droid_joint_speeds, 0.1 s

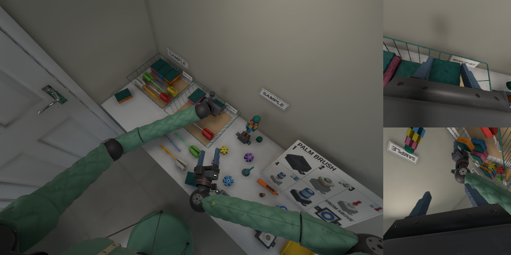R joints 79 45 -123 135 -35 -87 63, 626 -101 268, 98 21 -6, -18 65 -74, 82. L joints 42 15 -51 79 14 -48 -144, 985 -28 102, 76 -27 -59, -30 -95 5, 66. Torso joints 792. Base. Camera 399 -142 1040, 36 20 -91, 43 -90 -3

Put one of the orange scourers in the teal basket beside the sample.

[0.00, 0.00, 0.00, 0.00, 0.00, 0.00, 0.00, 0.26, -0.02, -0.05, -0.08, -0.26, -0.11, 0.22, 0.00, 0.49, 0.000, 0.000, 0.000, 0.00]
